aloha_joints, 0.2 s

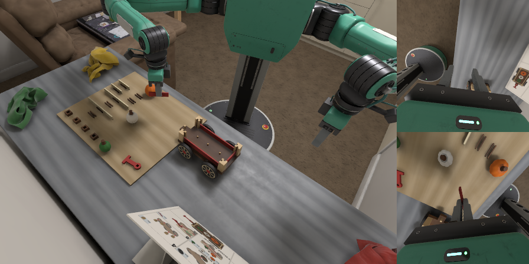R joints 91 56 -86 111 -88 94 -56, 543 -281 136, 0 0 -100, -93 -36 0, 4. L joints 96 46 -80 93 95 -103 -63, 620 264 230, 1 -2 -100, 93 -37 1, 46. Torso joints 553. Camera 1125 46 724, -61 -17 -78, -34 94 6
[1.678, 0.799, -1.393, 1.626, 1.667, -1.799, -1.102, 0.41, 1.594, 0.980, -1.508, 1.935, -1.531, 1.640, -0.977, 0.04, 0.553]

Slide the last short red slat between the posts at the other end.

[1.678, 0.800, -1.393, 1.626, 1.667, -1.798, -1.102, 0.41, 1.585, 0.863, -1.498, 1.870, -1.534, 1.638, -1.155, 0.00, 0.553]
